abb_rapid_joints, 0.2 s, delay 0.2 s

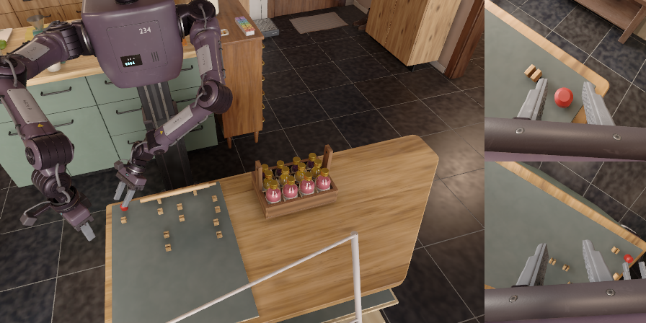R joints 102 24 -119 57 -75 22 -2, 626 -243 282, 0 0 -100, -82 -57 0, 42. L joints 64 -2 -130 87 0 -39 -86, 346 -202 61, 38 -59 -71, -84 -54 0, 42. Torso joints 891. Base. Camera 1263 66 1070, -69 15 -71, 27 96 -5
T_ROB_R: MoveAbsJ [102.2,23.6,-119.4,56.8,-75.3,22.2,-1.5], vmax, fine, tool0;
T_ROB_R: g_MoveTo 42.1;
T_ROB_L: MoveAbsJ [64.1,-1.8,-129.7,86.8,0.4,-38.8,-86.0], vmax, fine, tool0;
T_ROB_L: g_MoveTo 42.1;
Set_torso [891.5];
Set_base [0.0,0.0,0.0];

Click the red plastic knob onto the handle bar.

T_ROB_R: MoveAbsJ [102.2,23.6,-119.4,56.7,-75.3,22.3,-1.6], vmax, fine, tool0;
T_ROB_L: MoveAbsJ [57.0,-0.9,-128.2,80.2,4.2,-35.8,-93.7], vmax, fine, tool0;
